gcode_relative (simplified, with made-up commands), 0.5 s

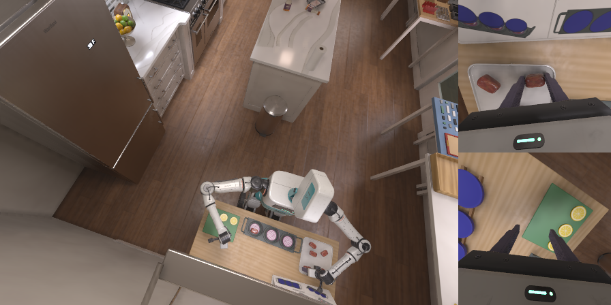R 410 -340 213, 0 0 -100, -94 -33 0, 80. L 446 337 98, 0 -1 -100, 14 -99 1, 55. Base. Camera 397 -417 1704, -38 -4 -92, -28 96 8

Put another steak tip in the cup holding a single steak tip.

T2 G91 G1 X-0.2 Y-0.4 Z21.0 A0.0 B0.0 C0.0 S49.9
